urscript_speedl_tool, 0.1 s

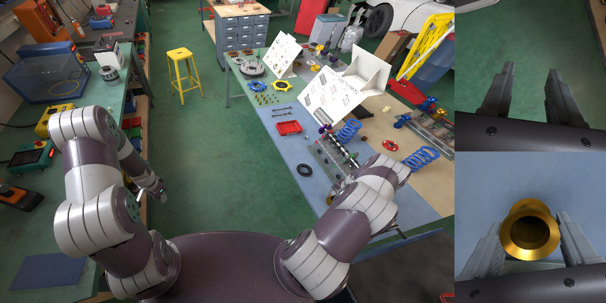R 546 847 353, -1 100 0, -51 0 86, 60. L -296 722 309, 0 100 0, -91 0 41, 38. Base. Head 0 52. Camera 1658, 0 79 61, 100 0 0

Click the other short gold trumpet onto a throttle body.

speedl(in_tool([0.000, 0.000, 0.000, 0.00, 0.00, 0.00]), a=5) # right
rq_move(119) # right
speedl(in_tool([0.000, 0.000, 0.000, 0.00, 0.00, 0.00]), a=5) # left
rq_move(153) # left
set_base([0.000, 0.000, 0.00])
set_head([0.00, 0.00])
